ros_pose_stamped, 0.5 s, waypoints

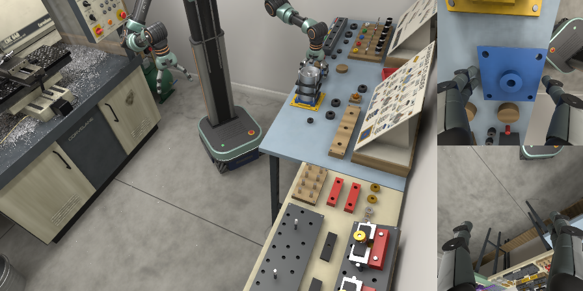R 438 -362 1097, 12 2 -99, 0 100 2, 126, tips 0 -75 146, 12 74 147, -12 74 147. L 491 349 883, -1 0 -100, -81 -59 0, 110, tips 0 64 146, 12 -63 147, -12 -63 147. Base. Camera 1553 -525 1866, -65 17 -74, 41 90 -15
right_pose: {position: {x: 0.4376, y: -0.3618, z: 1.0972}, orientation: {x: -0.001, y: 0.998, z: 0.012, w: 0.058}}
right_gripper: {position: 0.1261}
right_thumb: {thumb_x: 0.0000, thumb_y: -0.0749, thumb_z: 0.1456}
right_index: {index_x: 0.0115, index_y: 0.0736, index_z: 0.1467}
right_middle: {middle_x: -0.0115, middle_y: 0.0736, middle_z: 0.1467}
left_pose: {position: {x: 0.4915, y: 0.3488, z: 0.8826}, orientation: {x: 0.891, y: -0.455, z: -0.004, w: 0.000}}
left_gripper: {position: 0.1098}
left_thumb: {thumb_x: 0.0000, thumb_y: 0.0642, thumb_z: 0.1455}
left_index: {index_x: 0.0115, index_y: -0.0626, index_z: 0.1470}
left_middle: {middle_x: -0.0115, middle_y: -0.0628, middle_z: 0.1470}
base: {forward: 0.0000, left: 0.0000, turn_left: 0.000}

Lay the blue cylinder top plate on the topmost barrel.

right_pose: {position: {x: 0.4377, y: -0.3618, z: 1.0972}, orientation: {x: -0.001, y: 0.998, z: 0.011, w: 0.058}}
left_pose: {position: {x: 0.4918, y: 0.3488, z: 0.8760}, orientation: {x: 0.891, y: -0.455, z: -0.003, w: -0.001}}
left_gripper: {position: 0.1054}
left_thumb: {thumb_x: 0.0000, thumb_y: 0.0592, thumb_z: 0.1456}
left_index: {index_x: 0.0115, index_y: -0.0593, index_z: 0.1470}
left_middle: {middle_x: -0.0115, middle_y: -0.0595, middle_z: 0.1470}
